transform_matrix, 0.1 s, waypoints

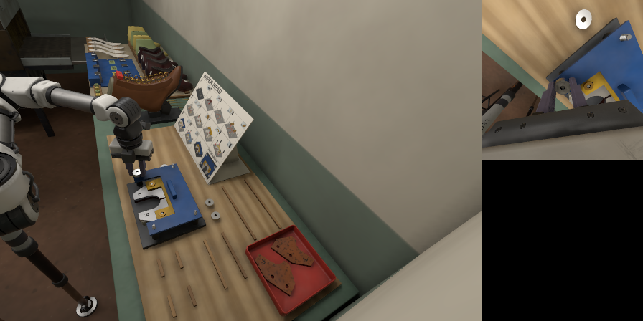R 506 158 87, 0 0 -100, 93 -38 0, 27. Base. Camera 533 -443 649, 39 65 -65, 91 -40 15
matrix: 0.377 0.926 0.000 0.506 0.926 -0.377 -0.005 0.158 -0.004 0.001 -1.000 0.087; gripper: 0.027
base: 0.000 0.000 0.000

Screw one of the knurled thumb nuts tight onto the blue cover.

matrix: 0.914 0.405 -0.001 0.506 0.405 -0.914 -0.003 0.157 -0.002 0.002 -1.000 0.086; gripper: 0.000
base: -0.001 0.000 0.000
